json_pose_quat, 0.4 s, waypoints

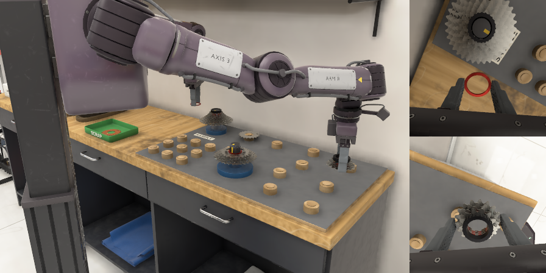R 643 -115 913, 0 0 -100, -55 -84 0, 73. L 431 582 920, 0 0 -100, -56 -83 0, 43. Base. Camera 7 -915 1355, 27 89 -36, 95 -30 -2
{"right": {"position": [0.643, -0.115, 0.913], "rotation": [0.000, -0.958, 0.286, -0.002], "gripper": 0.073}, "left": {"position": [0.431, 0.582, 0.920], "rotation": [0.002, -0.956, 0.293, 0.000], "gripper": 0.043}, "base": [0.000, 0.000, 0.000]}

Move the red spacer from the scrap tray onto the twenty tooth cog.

{"right": {"position": [0.644, -0.116, 0.913], "gripper": 0.063}, "left": {"position": [0.535, 0.473, 0.920], "rotation": [0.001, -0.908, 0.418, -0.002], "gripper": 0.033}}
